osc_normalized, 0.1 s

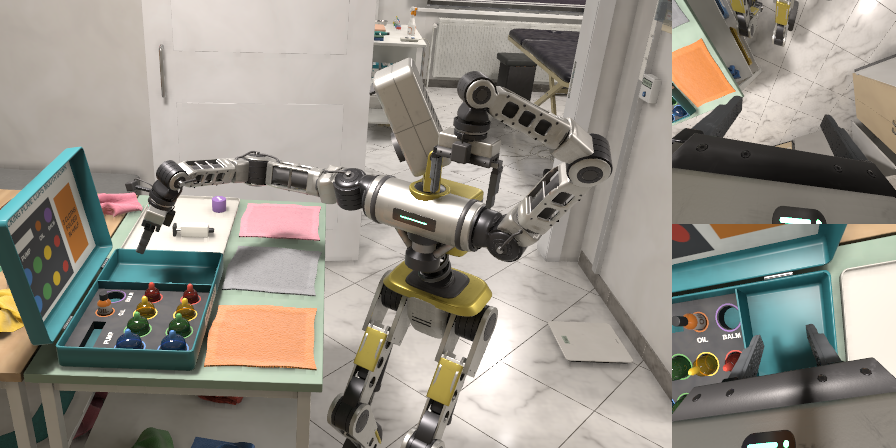R 432 -617 122, 26 -31 -91, -77 -63 0, 60. L 287 184 441, 0 0 -100, 0 100 0, 110. Base. Camera 1463 654 955, -76 -49 -43, -56 82 5

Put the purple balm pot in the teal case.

[-0.128, -0.046, -0.005, 0.003, 0.000, -0.031, -0.09, 0.000, 0.000, 0.000, 0.000, 0.000, 0.000, -1.00, 0.000, 0.000, 0.000]
